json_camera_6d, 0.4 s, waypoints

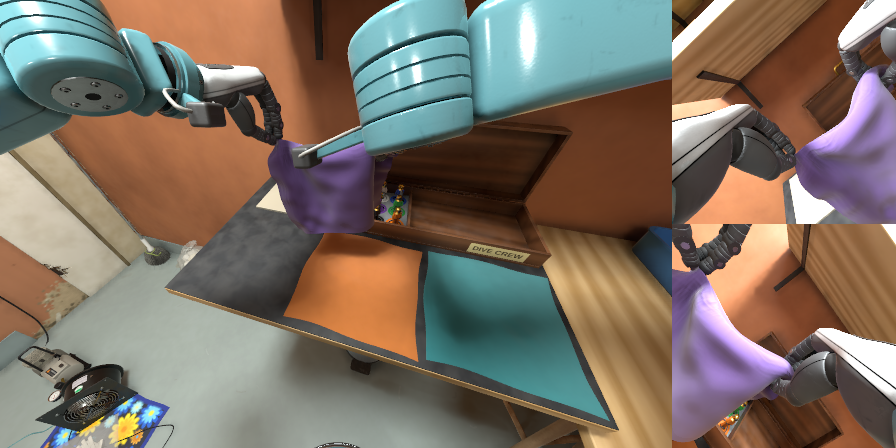R 72 -116 357, 20 33 92, 2 -94 34, 0, tips 16 41 122, 21 55 125, 4 57 124. L -105 -143 365, 22 38 90, -31 90 -30, 0, tips 15 -43 122, 21 -55 125, 5 -53 123. Base. Head -3 43. Camera 426, 0 -73 -68
{"right": {"position": [0.072, -0.116, 0.357], "rotation": [-0.979, 0.051, 0.195, 0.018, -0.942, 0.335], "gripper": 0.000, "thumb": [0.016, 0.041, 0.122], "index": [0.021, 0.055, 0.125], "middle": [0.004, 0.057, 0.124]}, "left": {"position": [-0.105, -0.143, 0.365], "rotation": [0.927, 0.211, -0.310, -0.306, 0.902, -0.304], "gripper": 0.000, "thumb": [0.015, -0.043, 0.122], "index": [0.021, -0.055, 0.125], "middle": [0.005, -0.053, 0.123]}, "base": [0.000, 0.000, 0.000], "head": [-0.051, 0.750]}

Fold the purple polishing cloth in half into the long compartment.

{"right": {"position": [0.116, -0.114, 0.360], "rotation": [-0.966, 0.108, 0.234, -0.022, -0.939, 0.342], "gripper": 0.000, "thumb": [0.017, 0.049, 0.119], "index": [0.020, 0.047, 0.121], "middle": [0.004, 0.056, 0.124]}, "left": {"position": [-0.061, -0.139, 0.354], "rotation": [0.935, 0.179, -0.306, -0.278, 0.905, -0.321], "gripper": 0.001, "thumb": [0.016, -0.049, 0.120], "index": [0.021, -0.048, 0.122], "middle": [0.005, -0.053, 0.123]}, "base": [0.000, 0.000, 0.000], "head": [-0.051, 0.747]}
